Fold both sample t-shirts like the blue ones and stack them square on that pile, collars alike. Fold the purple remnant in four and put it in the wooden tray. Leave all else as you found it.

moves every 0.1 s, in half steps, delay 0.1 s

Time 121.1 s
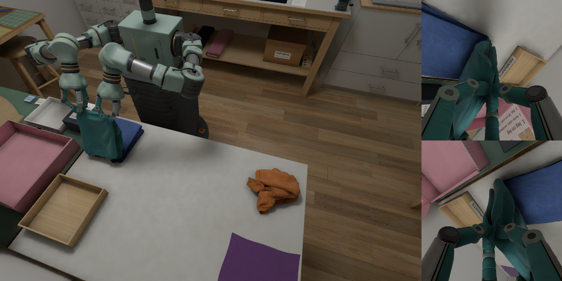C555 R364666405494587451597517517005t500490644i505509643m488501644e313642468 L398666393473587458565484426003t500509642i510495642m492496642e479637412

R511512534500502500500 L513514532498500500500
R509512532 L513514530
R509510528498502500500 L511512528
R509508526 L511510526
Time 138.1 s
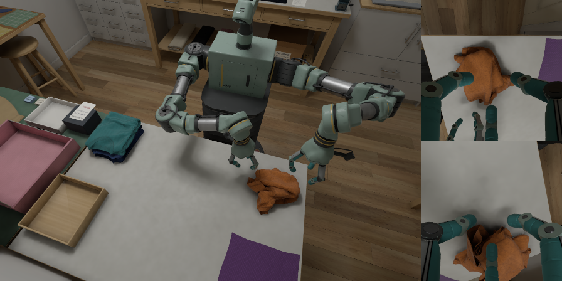C555 R535703361523597493596479521050t500467647i529517647m472517647e458663391 L578673333495599484521485403059t500538647i532481647m468481646e640631377

R516498508490512498500t500501500i499500500m501499500
R520498506488514498500t500502499i497498499m503498499
R520500506488516498500t500501500i501500500m500500501
R522500506486518500500t500502499i497498499m502499499
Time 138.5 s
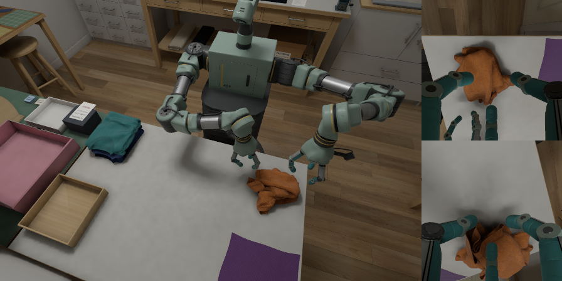C555 R537703362523596485597480515046t500469646i526516646m473516646e459663391 L578673333495599484521485403059t500538647i532481647m468481646e640631377

R520502506486520500500t500505499i493496498m506496498
R522502504484520500500t500501500i498499500m503498499
R520504502484522498500t500505499i493496498m508495498
R520504500484522498500t500499501i501500501m499501501
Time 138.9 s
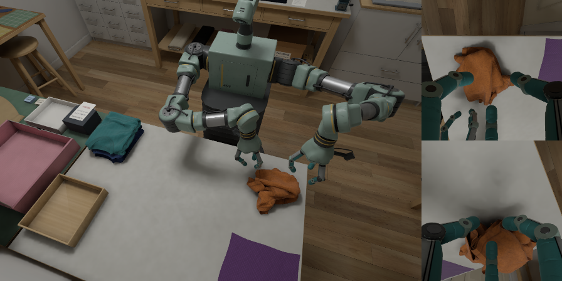C555 R541704362520595475598481506037t500473645i522513645m477513645e462662390 L579673333495599484521485403059t500538647i532481647m468481646e640631377

R518506500484522498500t500504499i495497499m504498499
R518506500484520498500t500499501i503502502m497502502
R518508500484520500500i503502501
R516510498486518500500e526508495
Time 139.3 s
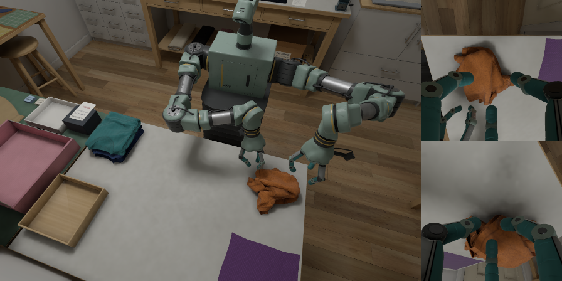C555 R545705361517591463598480494032t500475645i520511645m480512645e466661389 L578673333495599484521485403059t500538647i532481647m468481646e640631377

R514514496490512500500e526516497
R508520492494508500500e516526500
R506526488
R502532486
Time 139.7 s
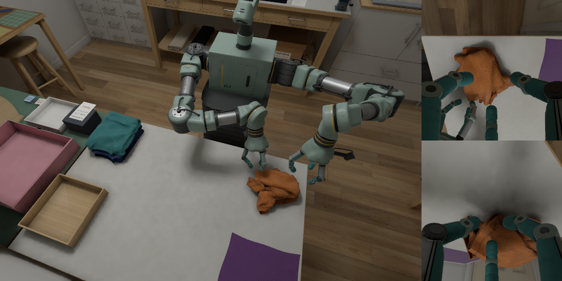C555 R547708360513589456597479487037t500473646i523513646m477513647e470663389 L579673333495599484521485403059t500538647i532481647m468481646e640632377

R502532486
R500524490
hold
hold
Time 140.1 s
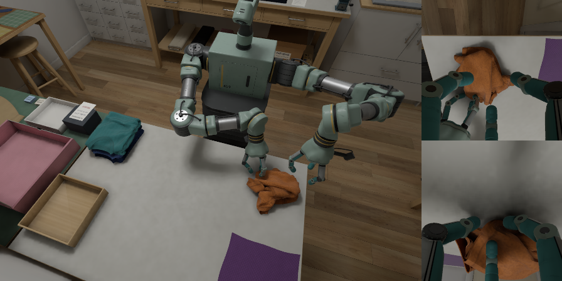C555 R548714357513589455597479487037t500473646i523513646m477513647e471668389 L578673333495599484521485403059t500538647i532481647m468481646e640632377

hold
Rt500501500i498499499m503498499
Rt500508497i490494496m511494495
Rt500502499i497498499m504498498
Rt500508497i490494496m510494496
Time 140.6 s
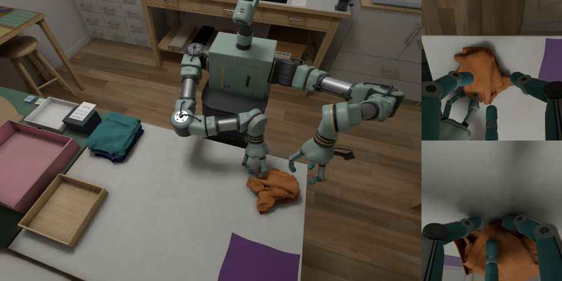C555 R548715357513588455597479487031t500475646i521512645m480511645e471669389 L578673333495599484521485403059t500538647i532481647m468481646e640632377

Rt500498502i502501502m497501502
Rt500506498i492496497m507496497
Rt500498502i504503503m495503503
Rt500504499i495497499m505497499
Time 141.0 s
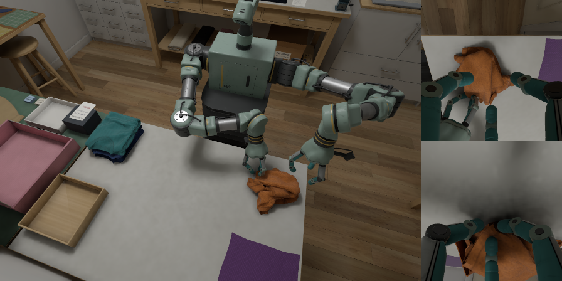C555 R548715357513588455597479487021t500479645i516509644m485509644e471669389 L578673333495599484521485403059t500538647i532481647m468481646e640632377

Rt500498502i503502503m497502503
Rt500502500i496498499m503498499
Rt500510496i487493493m512493493
Rt500501500i498499500m502499500
Rt500504499i494496498m506497498
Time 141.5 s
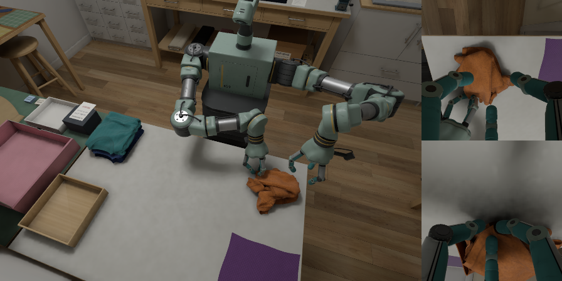C555 R548715357513588455597479487012t500483644i511507643m489506643e471669389 L578673333495599484521485403059t500538647i532481647m468481646e640632377

Rt500496502i504502503m496503503
Rt500505498i494497497m505497497
Rt500511495i488493492m512493493
Rt500517491i480489486m520489486
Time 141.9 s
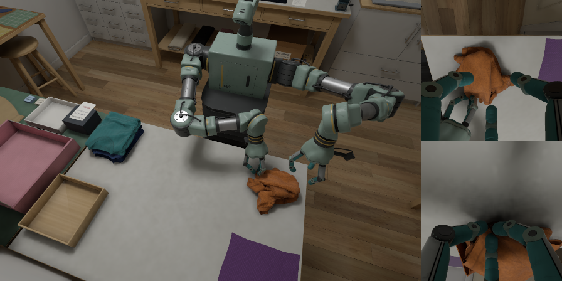C555 R548715357513588455597479487006t500486644i508504643m491505643e471669389 L578673333495599484521485403059t500538647i532481647m468481646e640632377

Rt500515492i481489486m520490486
Rt500519488i475486479m526487479
Rt500520487i473485477m527486478
Rt500520487
Rm527486477
Rt500521486i473485476
hold
hold
Rm528486477
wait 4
R496486502
R490472504
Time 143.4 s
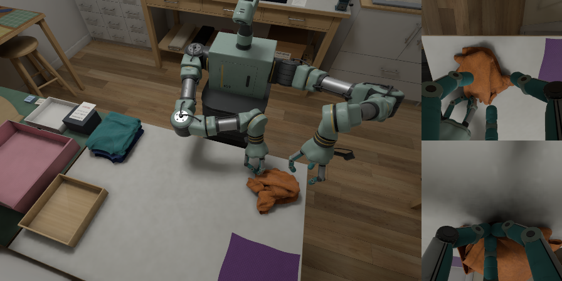C555 R548715357513588455597479487001t500491643i507503643m492502642e471669389 L578673333495599484521485403059t500538647i532481647m468481646e640632377

R486458506
R482450508
R480444508
R478440506e480460500
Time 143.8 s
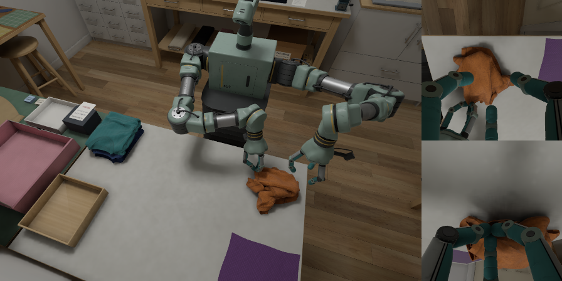C555 R546708357513588455597479487001t500491643i507503643m492502642e469664389 L578673333495599484521485403059t500538647i532481647m468481646e640632377

R476438506498498502500e480458500
R476434506498496504500e482456502 Le500496500
R476434506496492506500
R474430505496492506500
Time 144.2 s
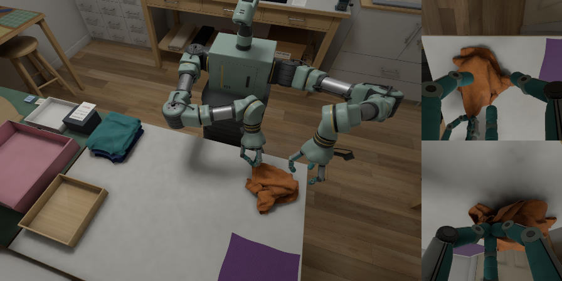C555 R542697358512588455597480488001t500491643i507503643m492502642e465655389 L579673333495599484521485403059t500538647i532481647m468481646e640632377

R474438505496492506500
R474440501496494506500
R476442498496494506500
R476446498496494506500
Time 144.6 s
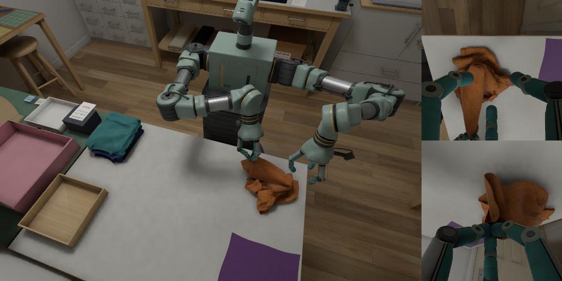C555 R537686358511587453598484493001t500491643i507503643m493502642e462646390 L578673333495599484521485403059t500538647i532481647m468481646e640631377

R480452498496494506500
R482460498496496504500
R488474500
Re496504500
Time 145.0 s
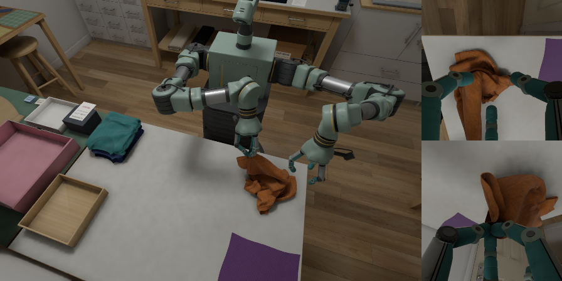C555 R534678357510587451599487497000t500491643i507503643m493502642e459639392 L578673333495599484521485403059t500538647i532481647m468481646e640631377

hold
hold
hold
hold
hold
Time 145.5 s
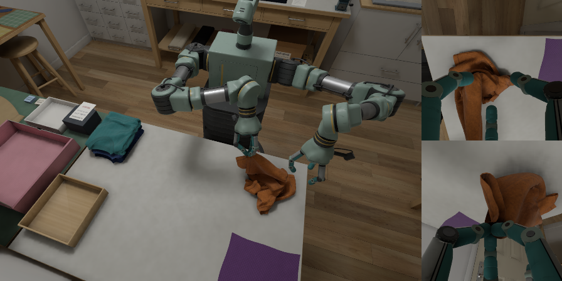C555 R534678357510587451599487497000t500491643i507503643m493502642e459639392 L578673333495599484521485403059t500538647i532481647m468481646e640631378

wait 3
R494484500498498500500 L500496504498500502500
R490470498494498500500 L502494504
R484456496492496498500 L504492504498500504500
R484452498492496498500 L504490504498500504500
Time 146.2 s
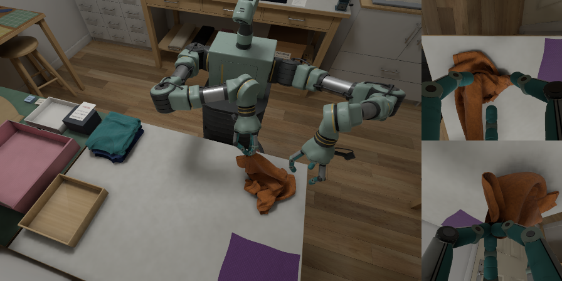C555 R533675356510586450599487498000t500491643i507503643m493502642e458637392 L579672333494598483521485403059t500538647i532481647m468481646e641631378

R480448496490496496500 L504488504498500504500
R480444494490498498500e482488508 L504488504498498504500
R478440494488496496500 L506488504498498506500
R478436492488496496500 L508488504498498506500
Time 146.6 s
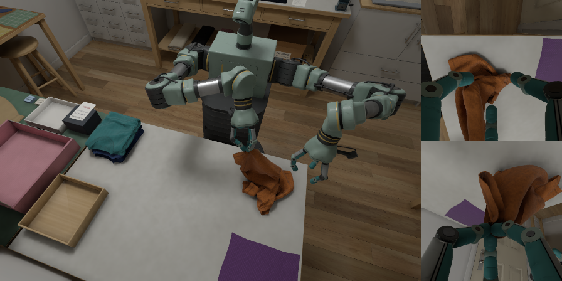C555 R530666355513583445599485501000t500491643i507503643m493502642e454634394 L580671333491598482522484404059t500538647i532481647m468481646e642632379

R476432492488496496500 L508488506498500506500
R478428490488496498500 L508488506496500506500
R474426491488496498500i472484476 L508488506496498506500
R476424490486496496500 L508486504496498506500
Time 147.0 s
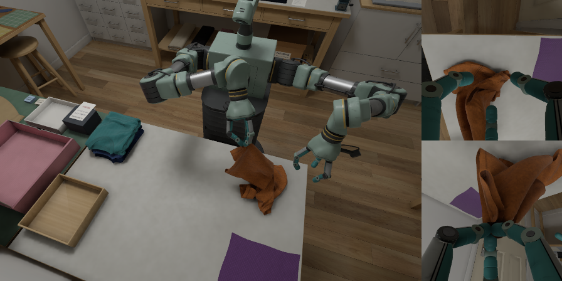C555 R526654353516578440599484505000t500491643i507503643m493502642e450630396 L581669334487597480523484404059t500538647i532481647m468481646e645633381

R474424489486496496500e482490510 L508486504498498506500
R474422487484496496500e484494508 L508486504498498508500
R472422487484496496500m528486476e486498506 L510486504498498508500
R474420487484496494500e486492508 L510488504496498508500
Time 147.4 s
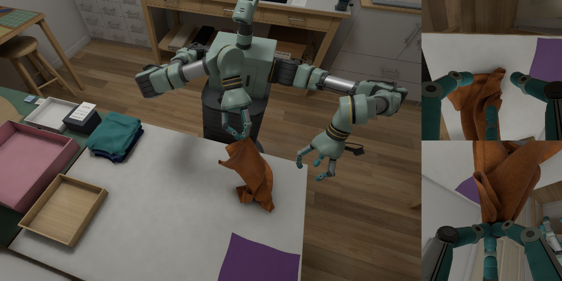C555 R522641350519572434598482509000t500490643i507503643m493502643e447626399 L583667334483596479525483405059t500538647i532481647m468481646e647633383

R474420487486496494500e488492508 L508486504496500506500
R474420487484496494500 L508486504496498506500
R474422487484496494500 L508486506498498506500
R474422485484496494500 L510486506498498508500
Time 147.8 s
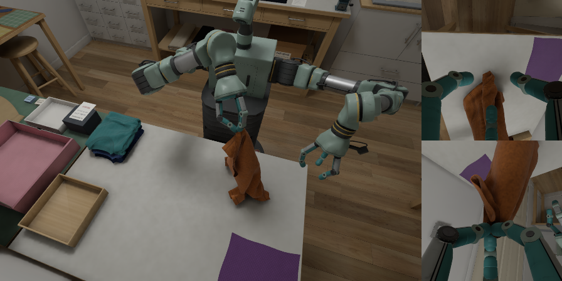C555 R517627347523565428597480513000t500490643i507503643m493502643e445624401 L585666334480595477527483405059t500538647i532481647m468481646e650635385

R474422485486496496500 L508486506498500508500
R476424484486496496500 L508486504496498508500
R476426486486496496500e502498500 L508488504496498506500
R478428484486496494500 L508488504496498506500
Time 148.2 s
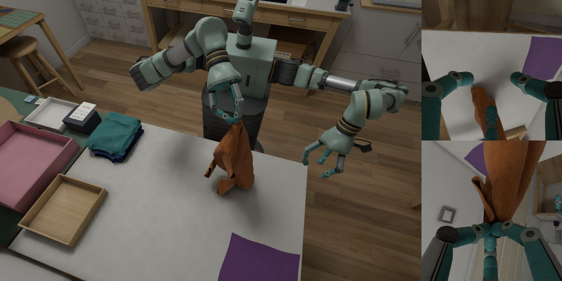C555 R513613343527558423596479517000t500490643i507503643m493502643e443622402 L586664334475594475529483406059t500538647i532481647m468481646e652636387

R478432484486498494500 L508488504498500506500
R478434484486498494500 L508488504498500506500
R480438488486498496500 L506488504498498506500
R482440488488496496500 L506488504
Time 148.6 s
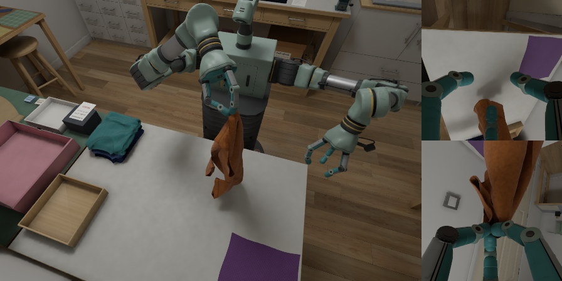C555 R509601340530551419595477521000t500490643i507503643m493502643e444620403 L588662334472592474530482406059t500538647i532481647m468481646e654637389

R484444488488498496500 L506490504498498504500
R484448490490498496500 L506490504498500504500
R486454490490498498500 L504492504498500504500
R488460492492498498500 L502492504498500504500
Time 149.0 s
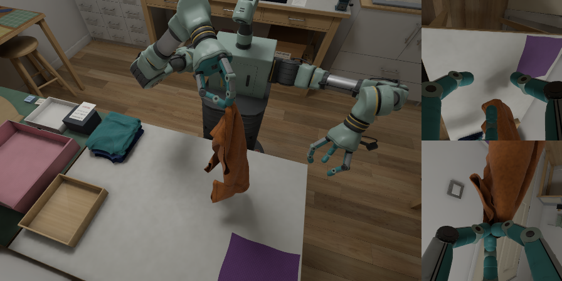C555 R507592337532545417594477524000t500490643i507503643m493502643e445618403 L589661335470591472531482407059t500538647i532481647m468481646e656637391

R492474496
L500494504
R496494504498500498500
hold
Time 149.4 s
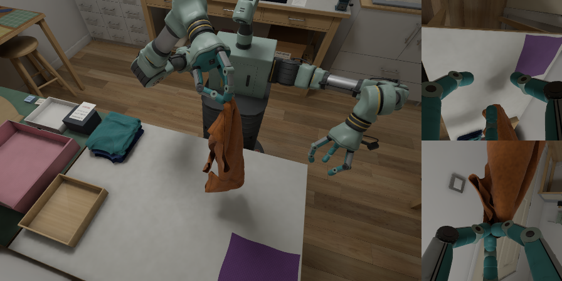C555 R506588336533543416594477525000t500490643i507503643m493502643e446617403 L589660335468591472531482407059t500538647i532481647m468481646e656638392

hold
hold
hold
hold
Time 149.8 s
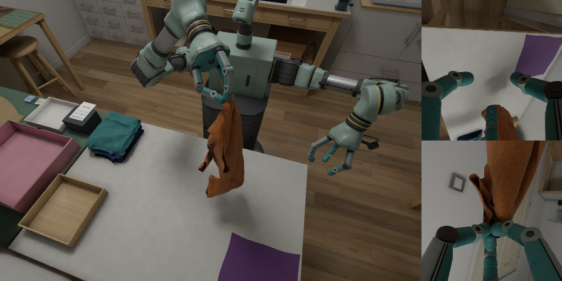C555 R506588336533542416594476525000t500490643i507503643m493502643e446617403 L589660335468591472531482407059t500538647i532481647m468481646e656638392

hold
R498498506
Re506508494
hold
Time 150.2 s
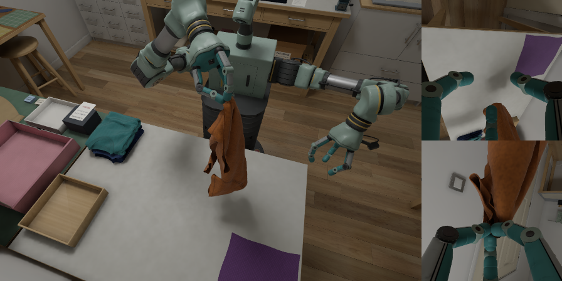C555 R506588336533542416594476525000t500490643i507503643m493502643e446617403 L590660335468591472531482407059t500538647i532481647m468481646e656638392

hold
hold
hold
hold
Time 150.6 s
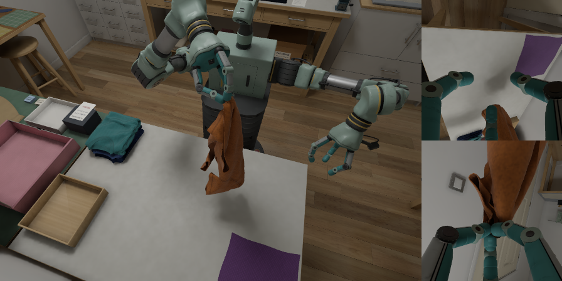C555 R506588336533542416594476525000t500490643i507503643m493502643e446618403 L590660335468591472531482407059t500538647i532481647m468481646e656638392

hold
hold
hold
hold
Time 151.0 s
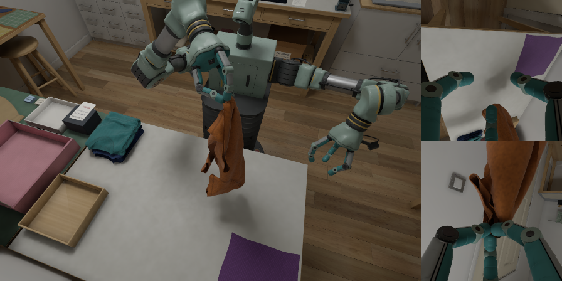C555 R506588336533542416594476525000t500490643i507503643m493502643e446618403 L589660335468591472531482407059t500538647i532481647m468481646e656638392

hold
hold
hold
hold
